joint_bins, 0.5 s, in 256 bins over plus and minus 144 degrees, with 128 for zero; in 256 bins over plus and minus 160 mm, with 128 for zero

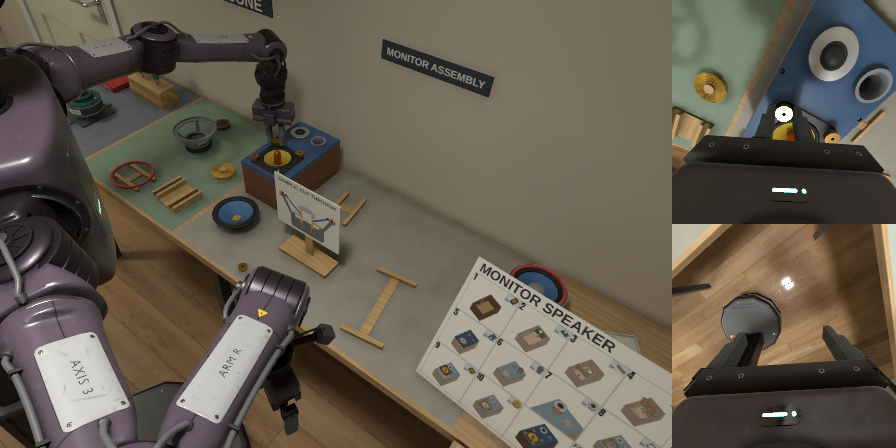R joints 101 84 -120 133 -75 -12 137, 302 -311 193, 0 0 -100, 0 -100 0, 110. L joints 78 37 -95 33 -75 5 -41, 597 432 146, 0 0 -100, 78 -62 0, 24. Torso joints 873. Base. Camera 213 -673 979, 33 62 -71, 89 -45 2

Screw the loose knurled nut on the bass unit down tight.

128 128 128 128 128 128 128 255 132 128 115 132 133 137 77 30 128 128 128 128
